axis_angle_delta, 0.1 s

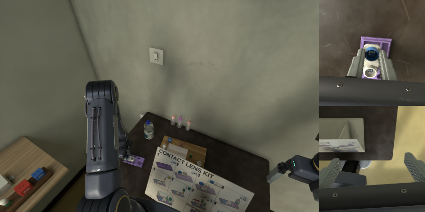R 337 -277 1120, 0 0 -100, 0 -100 0, 110. L 352 390 757, 0 0 -100, 99 13 0, 24. Base. Camera 48 34 1589, 66 29 -69, 40 -91 0

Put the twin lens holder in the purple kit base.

right position: 0.0 0.0 0.0
left position: 0.0 -0.1 -1.0; gripper: 1.4
base: 0.0 0.0 0.0
